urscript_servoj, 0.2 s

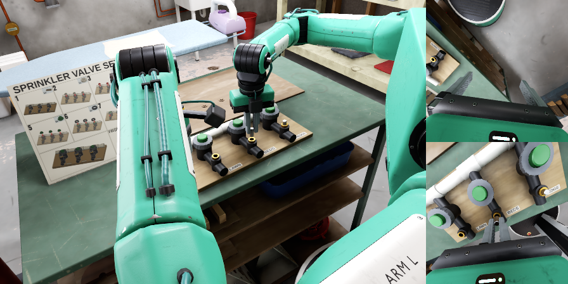R joints 81 34 -81 120 -95 96 142, 467 -91 105, 1 0 -100, -84 -55 -1, 11. L joints 104 59 -87 115 103 -101 58, 500 286 240, 0 0 -100, 0 100 0, 110. Torso joints 512. Base. Camera 253 621 629, 34 -72 -61, -92 -37 -8
servoj([1.4183, 0.5923, -1.4213, 2.0892, -1.6586, 1.6835, 2.4740]) # right
rq_move(230) # right
servoj([1.8137, 1.0287, -1.5103, 2.0119, 1.8010, -1.7571, 1.0093]) # left
rq_move(0) # left
set_torso([0.512])
set_base([0.000, 0.000, 0.0000])

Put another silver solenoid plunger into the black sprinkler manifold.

servoj([1.4105, 0.5926, -1.4267, 2.0884, -1.6686, 1.6780, 2.4725]) # right
rq_move(239) # right
set_base([0.000, 0.000, -0.0001])
